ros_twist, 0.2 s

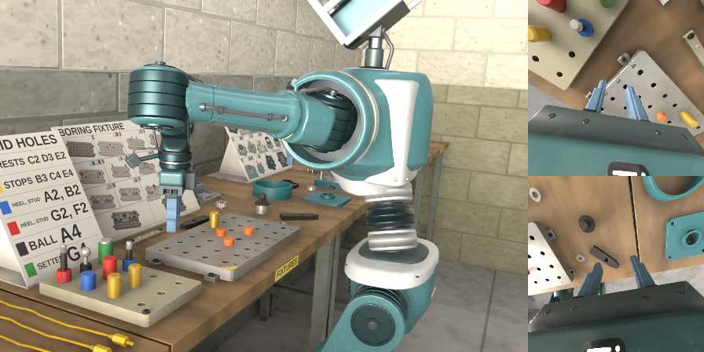R 331 -339 166, 0 0 -100, 0 -100 0, 50. L 360 236 100, 0 0 -100, 47 -88 0, 34. Base. Camera -266 1133 431, 42 -89 -20, -90 -44 6

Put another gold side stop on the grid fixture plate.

right_twist: {linear: {x: 0.000, y: 0.000, z: 0.000}, angular: {x: 0.00, y: 0.00, z: 0.00}}
right_gripper: {position: 0.050}
left_twist: {linear: {x: -0.046, y: 0.274, z: -0.001}, angular: {x: -0.01, y: 0.00, z: 0.47}}
left_gripper: {position: 0.034}
cmd_vel: {linear: {x: 0.000, y: 0.000}, angular: {z: 0.00}}
